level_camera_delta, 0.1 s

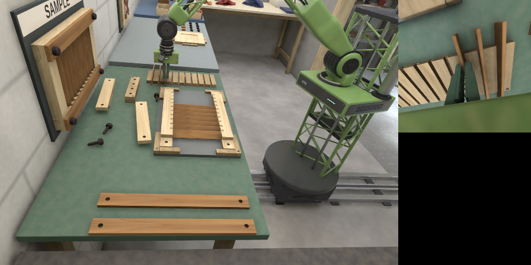R -105 546 1136, 0 100 0, -100 0 -7, 5. Base. Camera 564, 6 60 80, 99 -11 0

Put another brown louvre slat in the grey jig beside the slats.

R502469496499503499495 B500500500
